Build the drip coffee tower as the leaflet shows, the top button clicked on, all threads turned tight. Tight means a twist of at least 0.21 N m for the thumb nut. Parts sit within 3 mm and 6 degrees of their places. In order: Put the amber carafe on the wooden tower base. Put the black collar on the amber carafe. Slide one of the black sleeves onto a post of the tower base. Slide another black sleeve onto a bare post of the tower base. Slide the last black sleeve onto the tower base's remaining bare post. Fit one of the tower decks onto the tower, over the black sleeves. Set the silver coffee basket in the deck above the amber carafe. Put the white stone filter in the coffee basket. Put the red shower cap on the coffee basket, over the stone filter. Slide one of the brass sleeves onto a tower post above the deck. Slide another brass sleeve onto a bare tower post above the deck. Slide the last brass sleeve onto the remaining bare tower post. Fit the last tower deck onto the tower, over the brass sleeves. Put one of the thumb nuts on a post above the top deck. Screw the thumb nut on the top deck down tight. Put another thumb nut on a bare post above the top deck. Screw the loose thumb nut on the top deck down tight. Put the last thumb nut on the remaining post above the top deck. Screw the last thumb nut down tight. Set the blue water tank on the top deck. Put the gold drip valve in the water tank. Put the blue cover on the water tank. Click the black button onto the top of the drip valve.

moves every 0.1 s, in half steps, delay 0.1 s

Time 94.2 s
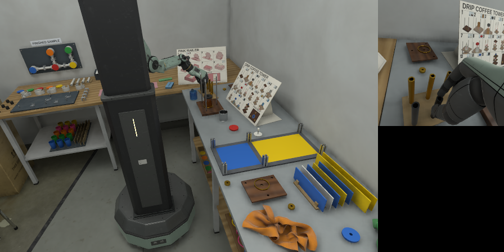C532 R514690710514593535593500462005t519540649i521575650m508552590r487548580e431618627

Rt500505500i501495500
Rt500505500i501495500
Rt500503499i500497499
Rt501509497i501491497m500500497r500500497
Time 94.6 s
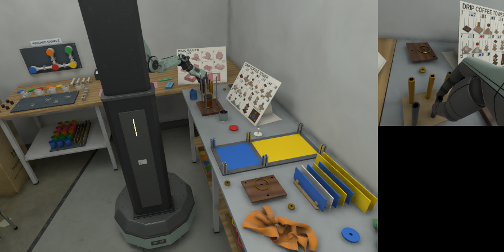C532 R513690710514593535593500462001t519542650i521572651m508552590r487548580e431618627

Rt501514495i502486495m500500496r500500496
Rt501515494i502486495
Rt501515495i502485495m500500496r500500496
R500496500m500500496
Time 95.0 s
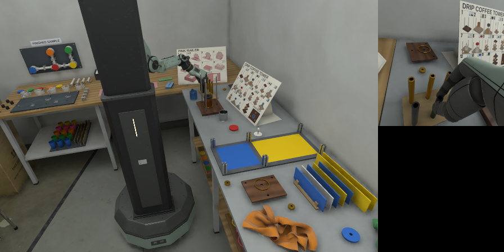C532 R513690710514593534593500462000t519544648i521571650m508553585r487548576e431618627

R500482500m500500496r500500497
R500466497m500500496r500501497
R500444494501498499500
R499424487500496497500m500500496r500501497
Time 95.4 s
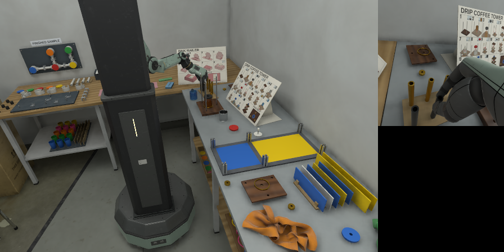C532 R513683710514593535593500463000t519544648i521571650m508553580r487549572e430620625

R497408480499492496500
R496400473499490496500t502515495m500501497r500501497
R496398465499488496500
R494404455497484494500
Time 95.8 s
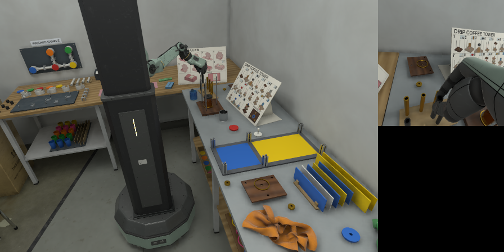C532 R513661704515592535595497469000t520544648i521571650m508554577r487550568e426623618

R493412442497480492500m500501499r500501499
R493416434499476490500
R493424425499472487500
R494434418497468486500
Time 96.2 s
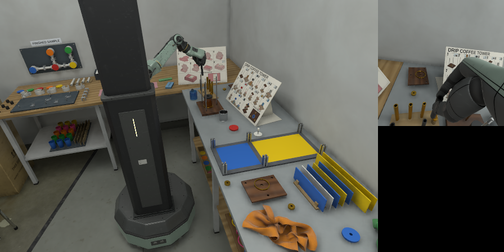C532 R511643690515592537598489487000t520544648i521571650m508555576r487551567e421626607

R497448418499466484500
R501460419501466484500
R506470424503466486500
R510478428503466486500
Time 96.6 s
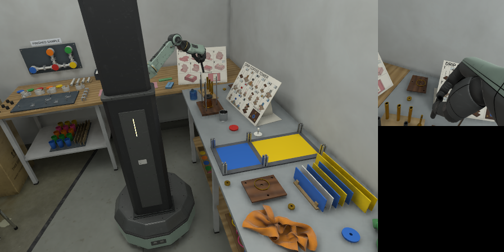C532 R511633672515590541597478512000t520544648i521571650m508555576r487551567e412628594

R514484432503468486500
R515486436503468486500
R520488438503468486500
R525488441506468486500
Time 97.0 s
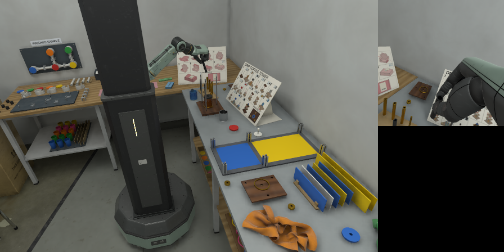C532 R514630658514587546588467535000t520544648i521571650m508555576r487551567e409628591

R531484443506468486500
R534480443507466487500
R535476450506470489500
R534474458506476492500
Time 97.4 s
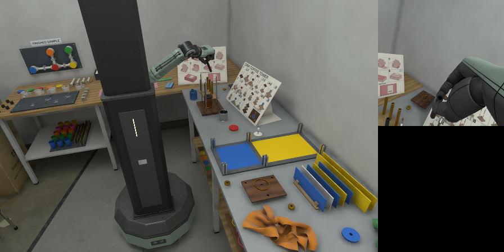C532 R522625646511584554573457552000t520544648i521571650m508555576r487551567e418628591

R523486472503482494500
R513500484501490496500
R504510496501496499500
R500516500
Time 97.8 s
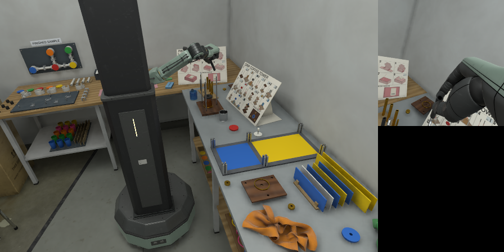C532 R525624642509582557567453558000t520544648i521571650m508555576r487551567e424627590

R500512500
hold
hold
hold
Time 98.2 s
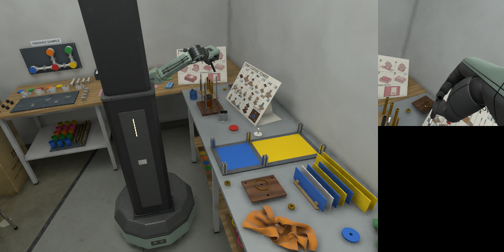C532 R525626642509582557567453558000t520544648i521571650m508555576r487551567e424627590

R500508503501500499500
R501516504503500494500
R503520506
R506518506501500499500
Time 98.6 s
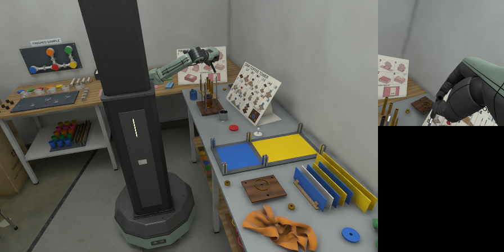C532 R526629642511581558566451557000t520544648i521571650m508555576r487551567e422627590

R506514506
R506508506
R506504506497500503500
R508502506494500506500
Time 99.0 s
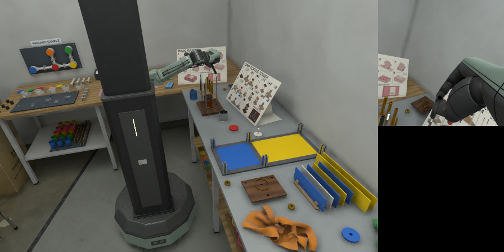C532 R527631644510581557566452558000t520544648i521571650m508555576r487551567e423627590

R510498507492500508500
R513496510490500513500
R514494514484500518500
R518494516480500523500
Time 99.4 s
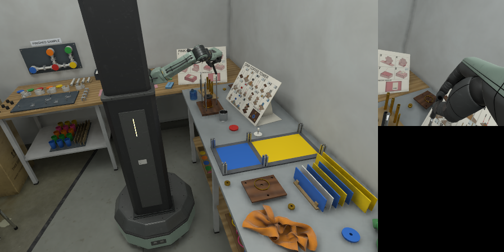C532 R529631646501586550570463561000t520544648i521571650m508555576r487551567e431626591

R520494517479500521500
R518498516480502520500
R518502516482500521500
R520502517482500521500
